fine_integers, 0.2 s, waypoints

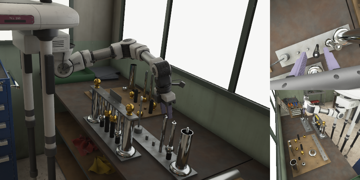R 547 -471 1038, 26 -6 -96, -22 -98 0, 44. Base. Camera -270 -1229 1563, 59 72 -36, 79 -60 9
54677,-47104,103781,30646,-3431,4093,4417,0,0,0

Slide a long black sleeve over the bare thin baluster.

56202,-44898,107499,30345,-3967,4851,4417,0,4,2
